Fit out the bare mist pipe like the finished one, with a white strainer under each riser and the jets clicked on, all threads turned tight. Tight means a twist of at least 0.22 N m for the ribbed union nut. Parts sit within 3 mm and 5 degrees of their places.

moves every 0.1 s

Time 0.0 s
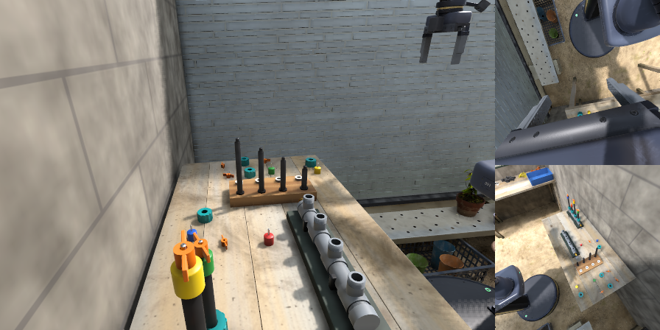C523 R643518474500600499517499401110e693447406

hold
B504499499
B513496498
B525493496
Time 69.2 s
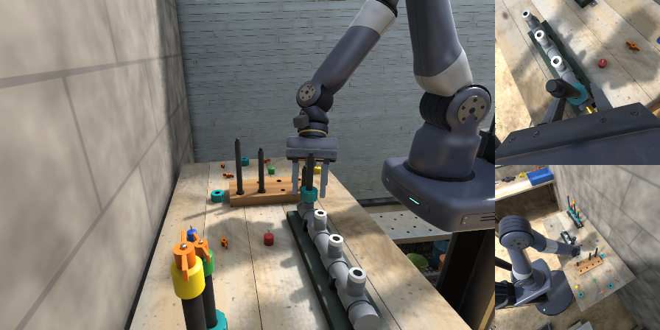C523 R531580386492583445401500516049e581459420

R503500501500450500500
R502500502500449500500
R502500501500450500500
R503500501500449500500
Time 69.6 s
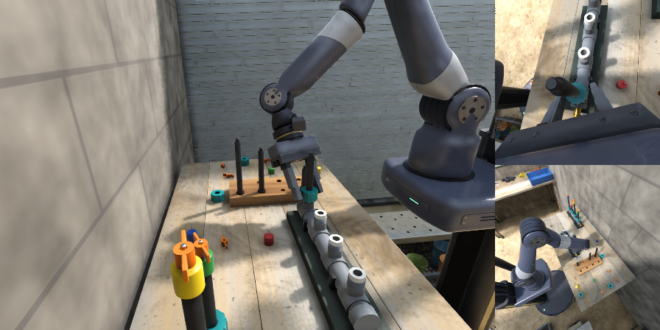C523 R532580387531583454417500444049e569467418

R503499501500449500500
R502499502500449500500
R502500502500449500500
R501500503501449500500
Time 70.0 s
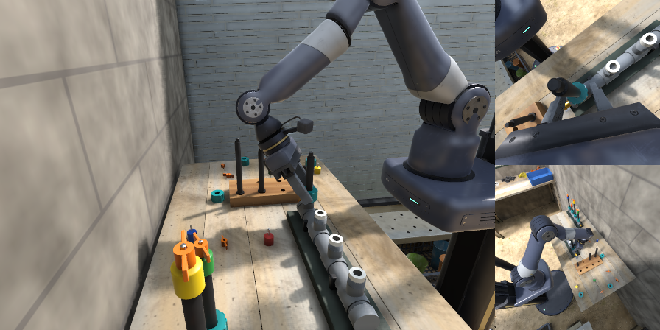C523 R532580387555583489480500402049e562474408

R501499503501449500500
R501499502500450500500
R500500502500449500500
R500500502500449500500
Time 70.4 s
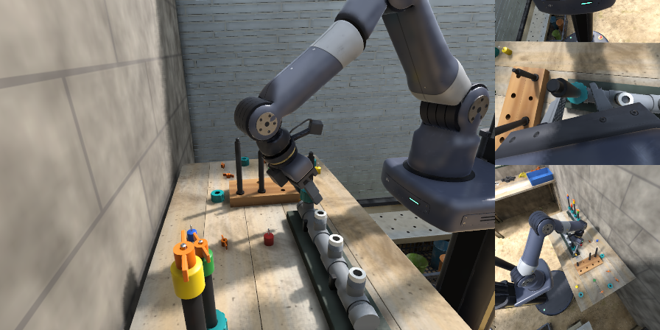C523 R532580388547583530554500416049e564476396

R500499502500449500500
R499499502500449500500
R498499502500450500500
R499499501500450500500
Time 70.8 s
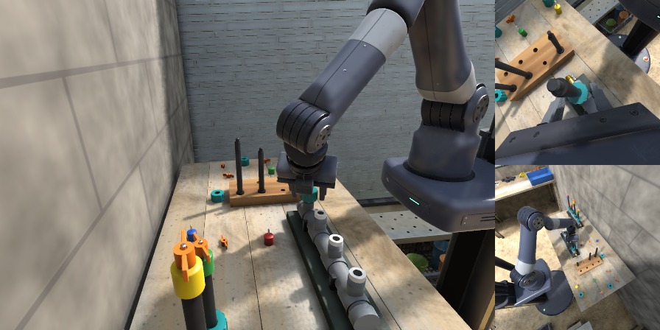C523 R531580389513583555597500477049e574471389

R499499501500449500500
R499499501500448500500
R499499500500450500500
R499499500499451500500
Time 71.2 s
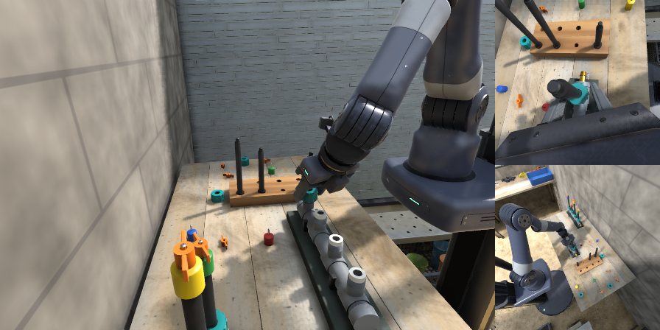C523 R531580388472583549586499550049e586462391

R499500500499458500500
R500500500500466500500
R500499499500477500500
R500499500499486500500
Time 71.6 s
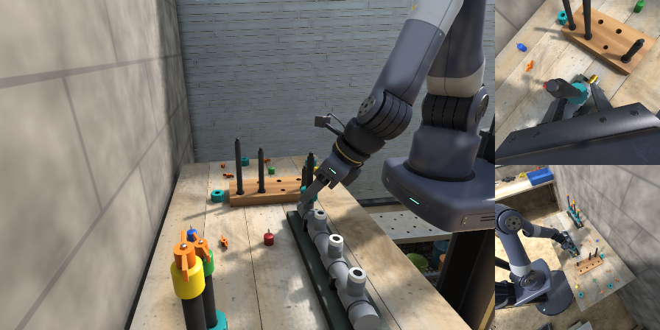C523 R530580388452583528550499587049e593457397

R500500501499493500500
R500500501500498500500
hold
hold
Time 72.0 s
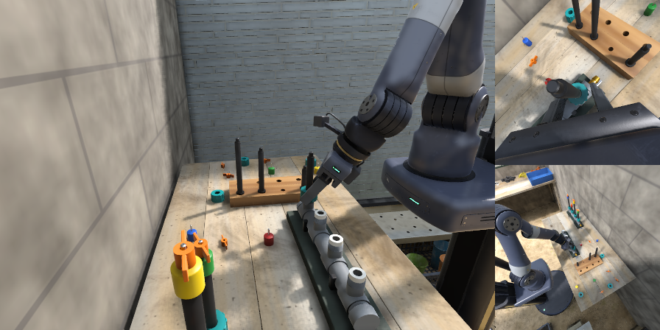C523 R530580388451583525544499590049e593457398

R500500501500505500479
R501500502500510500500
R501500502500519500500
R500499502500527500500
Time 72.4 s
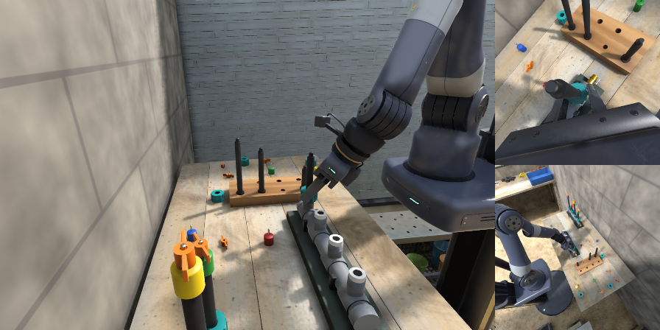C523 R531580388455583532557499582037e592458396

R500499502500534500500
R501499502500539501500
R501499502500541501500
R501499501500540500500
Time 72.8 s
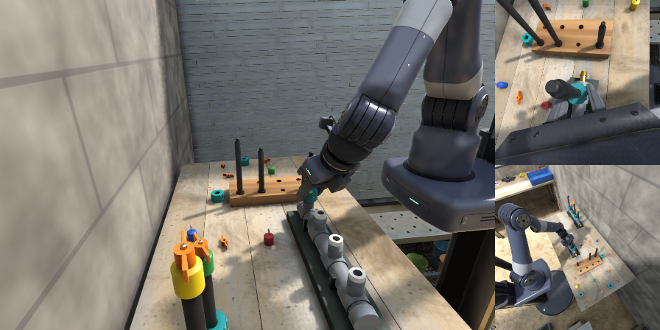C523 R531580389479583552592499539037e585463390

R501499501500540500500
R501499501500540501500
R501499501500541501500
R501499500500540500500
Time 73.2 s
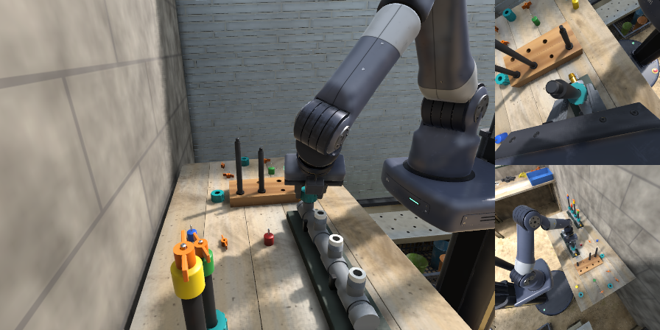C523 R532580389512583555598499480037e575470389

R501499500500540500500
R501499500500540500500
R501499500500540500500
R501499499500540500500
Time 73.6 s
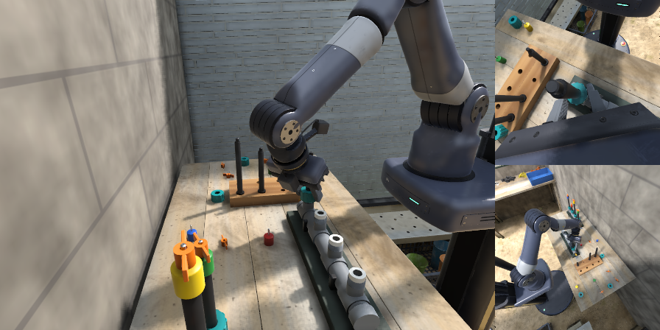C523 R532580388541583539570500428037e566475393

R501499499500541500500
R501499499500541501500
R500499499500540501500
R500499499500540500500
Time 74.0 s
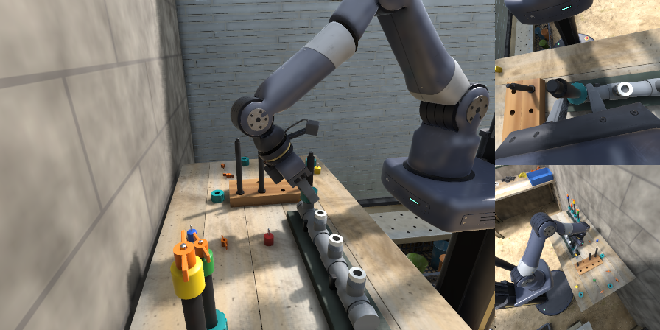C523 R533580388556582509517500401037e562476402

R500499499500541500500
R500499499500541500500
R499499499500540500500
R499499499500541500500
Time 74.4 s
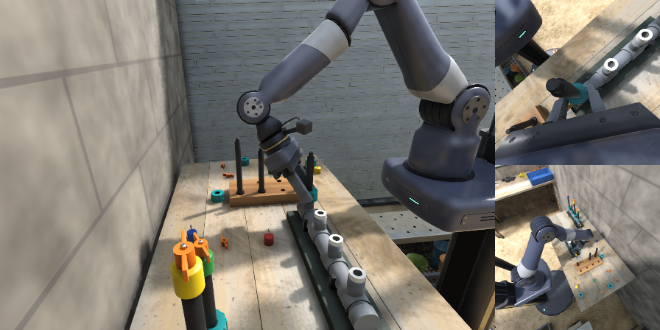C523 R532580387551582476457500410037e563473411

R499499499500541500500
R499499499500540500500
R499499499500539500500
R499499499501540500500
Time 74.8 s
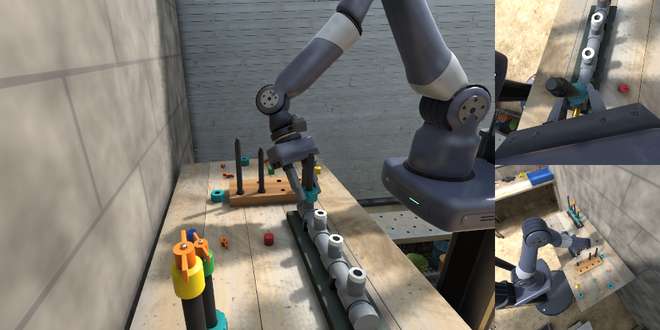C523 R532580386528583451413501451037e570466419

R498499500501540500500
R498499500500540500500
R498499500500540500500
R498499500500539500500
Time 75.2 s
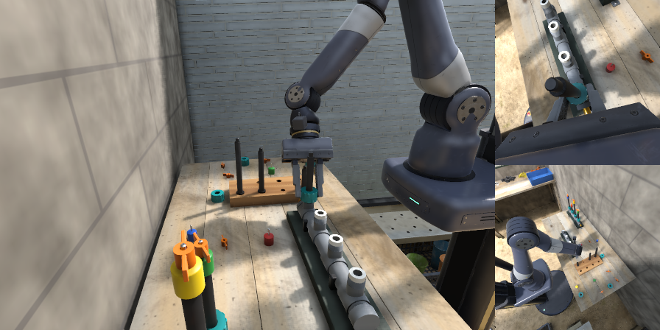C523 R531580386495583444400501509037e580460421

R499499501500536500500
R499499501500530500500
R499499501501521500500
R500499501501513500512
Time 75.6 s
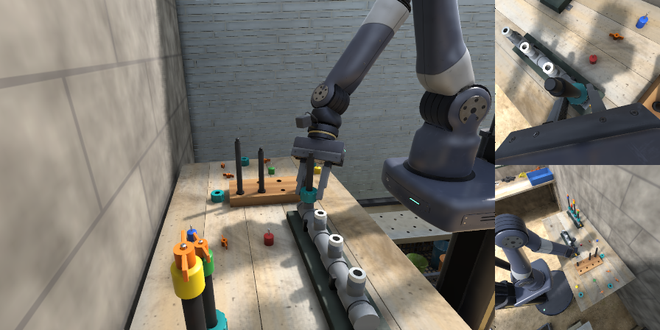C523 R531580387472583453415501552037e587456418

R500499500500502500500
R501499500500491500500
R501500500500480500500
R501500500500470500500
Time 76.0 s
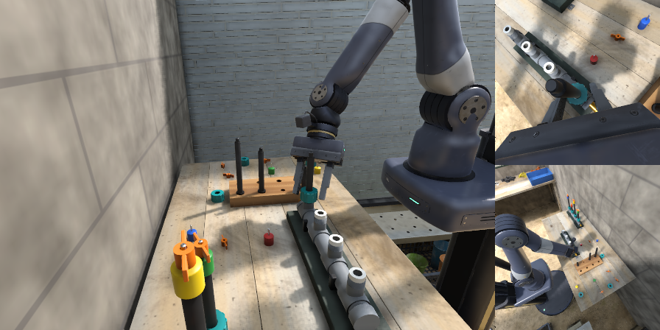C523 R531580386476583450410501543049e586456419

R501500500500460500500
R503500500500453500500
R503500501500450500500
R503500501500449500500
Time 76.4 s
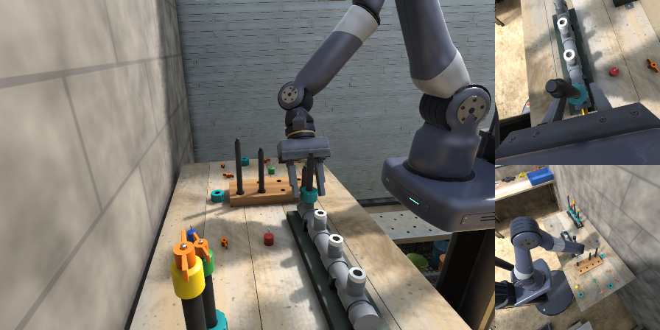C523 R531580386512583446402500479049e575462420

R503500501500449500500
R502500502500449499500
R502500502500450499500
R502499502500450500500
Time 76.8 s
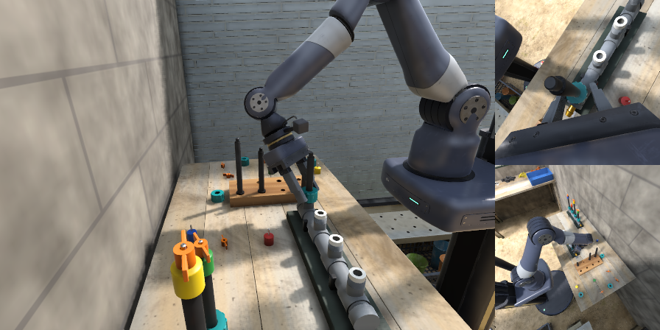C523 R532580387547583469445501417049e564471413

R502499502500450500500
R501500502500449500500
R501500502500449500500
R501499502500450500500
